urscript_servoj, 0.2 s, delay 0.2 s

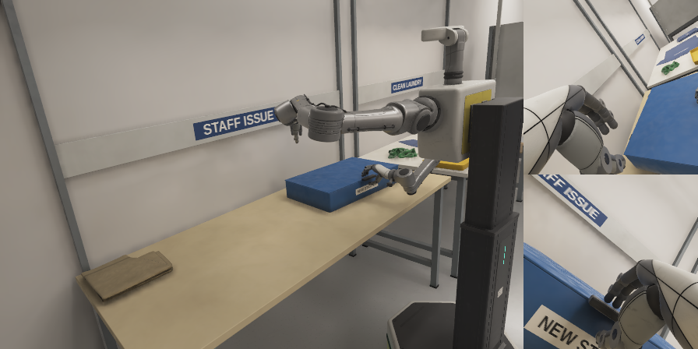R joints 33 38 -93 102 -55 -87 116, 541 -106 912, 76 0 -65, 65 -1 76, 42, tips 14 22 134, 25 80 136, 7 80 136, -11 80 132. L joints 21 94 -11 118 123 -37 -28, 574 356 1242, 27 -33 -91, -58 70 -42, 39, tips 14 -23 134, 25 -78 135, 7 -79 135, -12 -79 131. Torso joints 848. Base. Camera -600 1390 1549, 79 -54 -29, -59 -80 -11
servoj([0.5699, 0.6685, -1.6237, 1.7843, -0.9668, -1.5146, 2.0306]) # right
rq_move(152) # right
set_thumb([0.014, 0.022, 0.134]) # right
set_index([0.025, 0.080, 0.136]) # right
set_middle([0.007, 0.080, 0.136]) # right
set_ring([-0.011, 0.080, 0.132]) # right
servoj([0.3673, 1.6391, -0.1952, 2.0659, 2.1448, -0.6478, -0.4867]) # left
rq_move(159) # left
set_thumb([0.014, -0.023, 0.134]) # left
set_index([0.025, -0.078, 0.135]) # left
set_middle([0.007, -0.079, 0.135]) # left
set_ring([-0.012, -0.079, 0.131]) # left
set_torso([0.848])
set_base([0.000, 0.000, 0.0000])

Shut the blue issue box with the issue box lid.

servoj([0.5501, 0.6733, -1.6258, 1.8180, -0.9799, -1.5317, 2.0135]) # right
rq_move(136) # right
set_thumb([0.014, 0.019, 0.134]) # right
set_index([0.025, 0.083, 0.136]) # right
set_middle([0.007, 0.083, 0.136]) # right
set_ring([-0.011, 0.083, 0.132]) # right
set_base([0.000, 0.000, -0.0001])
